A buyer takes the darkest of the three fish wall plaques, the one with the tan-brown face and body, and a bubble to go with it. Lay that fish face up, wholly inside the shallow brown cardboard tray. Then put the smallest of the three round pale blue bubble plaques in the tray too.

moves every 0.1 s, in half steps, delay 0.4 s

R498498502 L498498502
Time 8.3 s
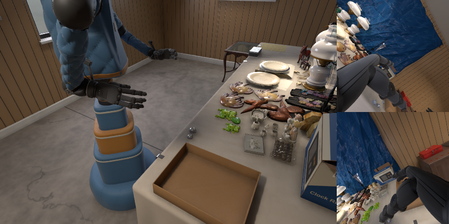C534 R465592418576537554559495420096t517487622i529606624m506607625r482607621e442516385 L493601556497483402400510501096t517513622i529394624m506393625r482393621e410582635

hold
R500498504502498498500
R505500510504496496500
R511502517504496494500
R515502523506492492500
R518504529511488491500
R524504533511488489500
R530504540511486487500
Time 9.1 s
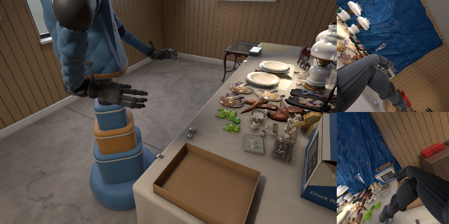C534 R466592419575534556561495421096t517487622i529606624m506607625r482607621e441517385 L493601556497483402400510501096t517513622i529394624m506393625r482393621e410582635

R535502548513482485500
R539502554513478485500
R543500559511476483500
R546496565509476479500
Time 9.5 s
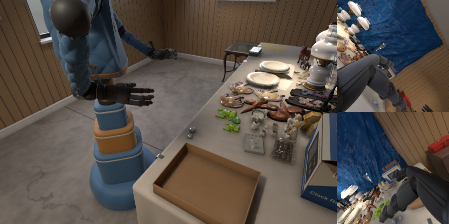C534 R472593427572522566568496427096t517487622i529606623m506607625r482607621e438522384 L493601556497483402400510501096t517513622i529394624m506393625r482393621e410582635

R550492569507474476500e496546506
R554488573505472476500e506544508
R559484584502470472500e509552513
R561482584498470472500e513554517
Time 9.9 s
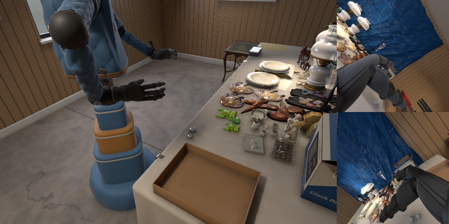C534 R481593439563508577578493438096t517487622i529606623m506607625r482607621e436527384 L493601556497483402400510501096t517513622i529394624m506393625r482393621e410582635

R563478584494472472500e519550519
R567474584490474469500e527550524
R569478588486474471500e534552530
R571490592477476475500e542550535
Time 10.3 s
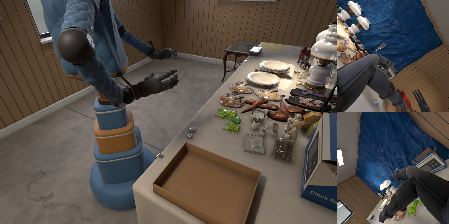C534 R493591456545495589586478455096t517487622i529606623m506607625r482607621e436539386 L493601556497483402400510501096t517513622i529394624m506393625r482393621e410582635

R574508597469478480500
R580520597461482484500
R589518593457488483500
R597512588455492483500
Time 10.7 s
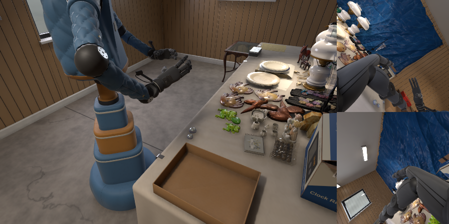C534 R508586476524495597586455476096t517487622i529606623m506607625r482607621e441550391 L493601556497483402400510501096t517513622i529394624m506393625r482393621e410582635

R603504580455498485500e568518562
R610494573455506483500e566512564
R614482565455510483500e568502566
R617470557457514483500
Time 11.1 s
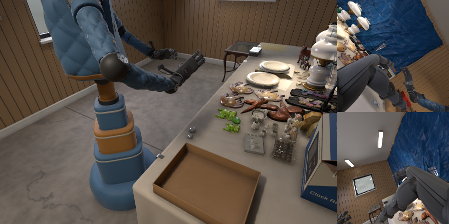C534 R527591497513521597581441502096t517487622i529606623m506607625r482607621e454560402 L493601556497483402400510501096t517513622i529394624m506393625r482393621e410582635

R617456547459520484500
R612444541461522482500
R604430532467524482500
R597422526471528482500e550470565
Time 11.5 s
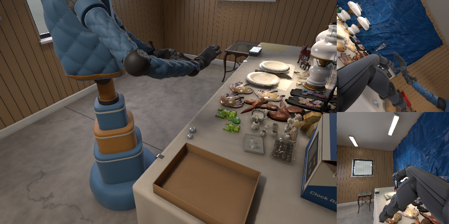C534 R553590512520550584573435521096t517487622i529606623m506607625r482607621e470562416 L493601556497483402400510501096t517513622i529394624m506393625r482393621e410582635

R587416519473528482500e544464561
R577410513477528483500e539460558
R566410508481528485500e533458554
R554412505483526485500
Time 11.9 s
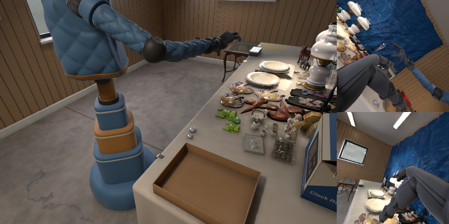C534 R578578520540566564569433527096t517487622i529606623m506607625r482607621e484556430 L493601556497483402400510501096t517513622i529394624m506393625r482393621e410582635

R542416503487524487500
R534422500489522487500e518466539
R526432498491518489500e516466533
R518442499494514492500e508474527
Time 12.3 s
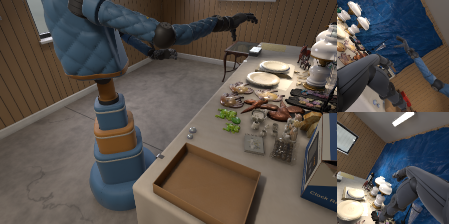C534 R596559522559569542566429524096t517487622i529606623m506607625r482607621e493547443 L493601556497483402400510501096t517513622i529394624m506393625r482393621e410582635

R510456499496512492500e507482522
R506468498496508494500
R502482498498504498500
R498492498
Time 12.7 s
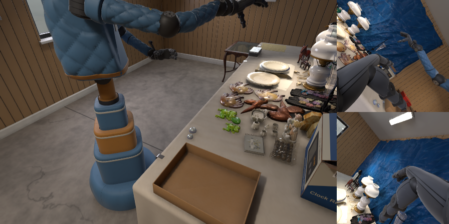C534 R604543521570566527563425520096t517487622i529606623m506607625r482607621e497539450 L493601556497483402400510501096t517513622i529394624m506393625r482393621e410582635

hold
hold
hold
hold
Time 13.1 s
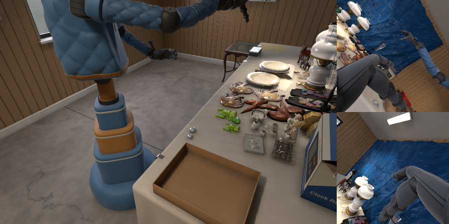C534 R606538521573565522562424519096t517487622i529606623m506607625r482607621e498536453 L493601556497483402400510501096t517513622i529394624m506393625r482393621e410582635

hold
R494496500
R494494498
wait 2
R496498500
hold
R496500500 L498500498
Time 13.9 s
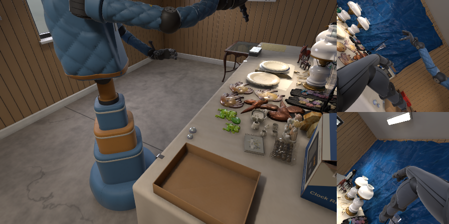C534 R606537521573565522562424519096t517487622i529606623m506607625r482607621e498536453 L493601556497483402400510501096t517513622i529394624m506393625r482393621e410582635

R496506500e499522510 L498508498e504510500
R498516500e499538512 L498516500e506516502
R498524500e499542512 L498522500e506522504
R498524498e500542508 L498526500e506528502
R496534498e502550508 L496532500e506534502
R498538498e502554508 L498538500e506538502
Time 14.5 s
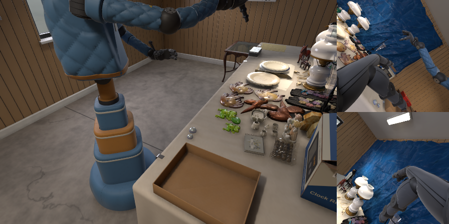C534 R605538521573564522562424519096t517487622i529606623m506607625r482607621e498538453 L493602556497483402400510501096t517513622i529394624m506393625r482393621e410583635

R498544500e501558510 L498544498e508542498
R498548500e499560510 L498548498e508544496
R496544500e502556508 L498544500e506542498
R496538498e502550506 L498538500e506540502
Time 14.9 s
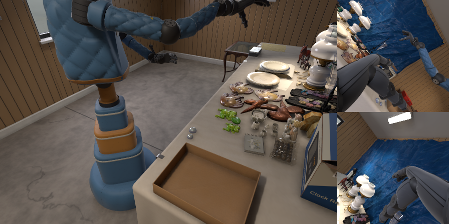C534 R606545521573565522562424519096t517487622i529606623m506607625r482607621e498548454 L493609556497483402400510501096t517513622i529394624m506393625r482393621e411589636

R498534498e504546504 L498534500e506538502
R498536500e504546506 L498536500e506538502
R498538500e504548506 L498538500e506540502
R498540498e504550504 L498540498e506542502
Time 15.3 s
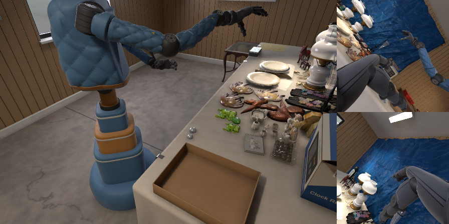C534 R606556521573565522562424519096t517487622i529606623m506607625r482607621e498561455 L493620556497483402400510501096t517513622i529394624m506393625r482393621e411598635

R498542498e504552504 L498542498e506542502
R496538498e504550504 L498538500e504542502
R496534500e506548504 L498534500e504540504
R498536500e506548504 L498538500e506540504
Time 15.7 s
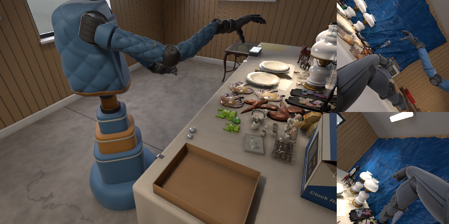C534 R606565521573565522562424519096t517487622i529606623m506607625r482607621e498572456 L493629556497483402400510501096t517513622i529394624m506393625r482393621e412607636

R498538500e506550504 L498540498e506542502
R498540498e506552504 L498540498e506542502
R498538498e506550504 L498538500e506542504
R498542500e506552504 L498540500e506542502
